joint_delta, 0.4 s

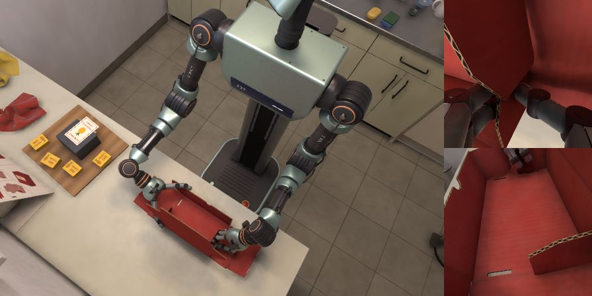R joints 16 7 66 69 -89 0, 495 -93 52, 0 88 -47, 99 -7 -13, 126, tips 0 -88 136, 12 86 139, -12 87 139. L joints 5 -2 93 25 -78 -96, 522 120 33, 33 -44 -83, 16 90 -41, 0, tips 0 5 143, 12 -9 147, -12 -9 147. Torso joints 783. Base. Camera 715 147 1244, -40 -17 -90, -53 84 8

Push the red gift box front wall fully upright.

R513496479497510494500t500523511i500483507m500478508 L500499486498501498501t500489495i500517492m500515494 T499 B500500500
